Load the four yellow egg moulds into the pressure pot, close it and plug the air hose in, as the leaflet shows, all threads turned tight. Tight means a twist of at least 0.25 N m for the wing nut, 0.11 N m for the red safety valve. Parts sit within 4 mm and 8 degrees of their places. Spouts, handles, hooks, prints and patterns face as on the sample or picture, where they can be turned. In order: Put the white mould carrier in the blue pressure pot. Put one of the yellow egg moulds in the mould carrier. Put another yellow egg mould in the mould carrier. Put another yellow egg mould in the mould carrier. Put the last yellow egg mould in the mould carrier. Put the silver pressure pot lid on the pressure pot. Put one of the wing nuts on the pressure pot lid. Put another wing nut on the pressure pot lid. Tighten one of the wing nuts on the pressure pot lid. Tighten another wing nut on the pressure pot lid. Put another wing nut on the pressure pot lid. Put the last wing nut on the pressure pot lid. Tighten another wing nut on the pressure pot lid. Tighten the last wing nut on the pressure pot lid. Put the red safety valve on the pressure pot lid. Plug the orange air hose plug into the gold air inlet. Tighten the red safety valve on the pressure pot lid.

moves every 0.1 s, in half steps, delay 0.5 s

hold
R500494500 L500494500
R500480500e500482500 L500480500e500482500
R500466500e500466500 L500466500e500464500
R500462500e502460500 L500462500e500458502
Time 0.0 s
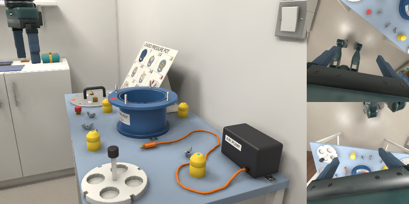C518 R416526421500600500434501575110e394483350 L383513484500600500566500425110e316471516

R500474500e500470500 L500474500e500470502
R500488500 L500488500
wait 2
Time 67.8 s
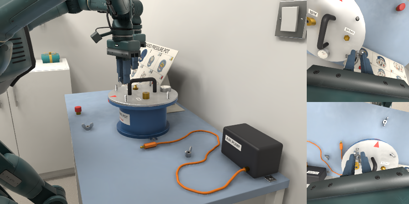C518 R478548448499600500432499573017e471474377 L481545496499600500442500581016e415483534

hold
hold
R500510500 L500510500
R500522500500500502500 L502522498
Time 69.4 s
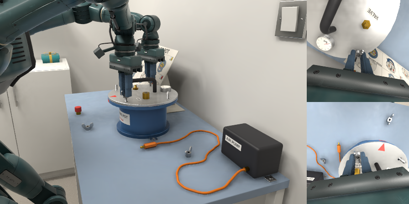C518 R478561448499600500432499574017e473480379 L495560496500600500431500573016e426494524

hold
hold
hold
R500500502500500500534 L500502502500500500534
hold
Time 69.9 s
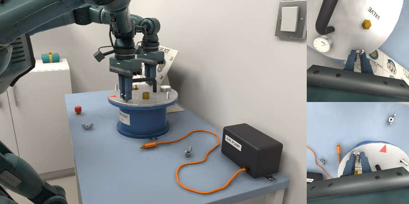C518 R478562448499600500432499574017e473480379 L495562496500600500431500573016e426495525

hold
hold
hold
hold
R504498499 L496496497
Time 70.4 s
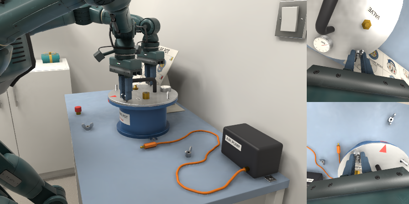C518 R478562449499600500432499574025e473480379 L495562497500600500431500573026e426495525

R510490503502500500500 L484488488498500500500
R517486504 L470484486
R520486501 L461486497
R526490497 L461490513
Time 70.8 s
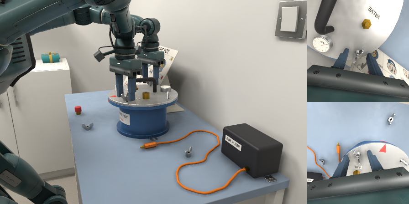C518 R478562449499600500432499574051e473480379 L495562497500600500431500573050e426495525

R537496493 L465496527
R540500483 L476500535
R528502468 L496502545
R508500457 L517502548
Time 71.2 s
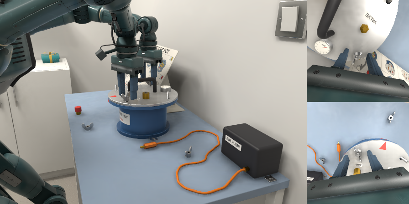C518 R480561449499600501432499574051e473480379 L492560495500600499431501573050e425493527

R486500453 L536502540
R466502460e489484463 L545500522
R452502476 L544500498
R452500500 L531500474
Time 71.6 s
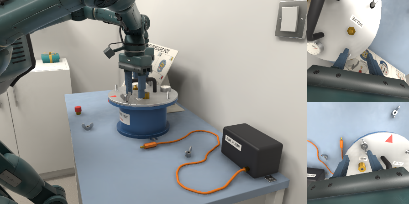C518 R487560446499600501432498574051e474482375 L485559500500600499432501573050e418491534

R467500527 L515500460
R487500542 L494500452
R511500549 L470500458
R530500544 L456500470
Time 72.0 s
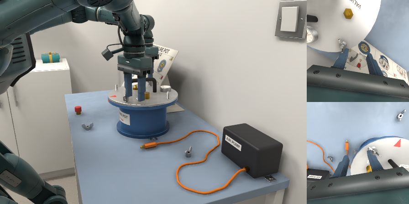C518 R484560438500600501433499574051e472480368 L492559507499600499431501573050e422494530

R546500528 L453500494
R547500504 L464502519
R535500477e501500478 L481502537
R515500460 L502502546
